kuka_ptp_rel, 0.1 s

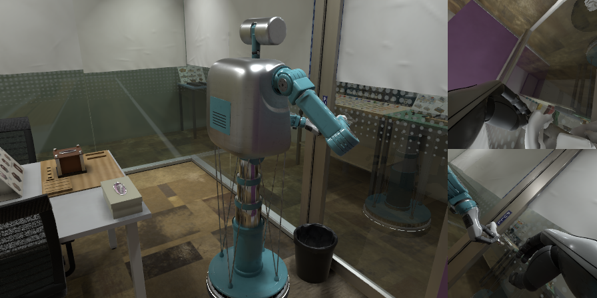R joints 10 53 -35 122 3 -19 44, 456 -161 1042, 54 35 -77, 64 42 64, 30, tips 15 24 124, 24 69 126, 7 70 125. L joints 43 27 -73 84 -41 -9 -27, 571 20 1002, 97 -23 11, 15 86 50, 0, tips 14 -42 124, 21 -52 126, 4 -50 125. Torso joints 432. Base. Camera -866 -1213 1517, 48 81 -34, 86 -52 -2

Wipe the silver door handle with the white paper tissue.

R: PTP_REL {A1 0.06, A2 -0.04, A3 -0.05, A4 -0.01, A5 0.01, A6 -0.06, A7 -0.02}
R: GRIP(30.3)
L: PTP_REL {A1 -0.92, A2 1.43, A3 1.61, A4 0.32, A5 -0.55, A6 1.72, A7 0.17}
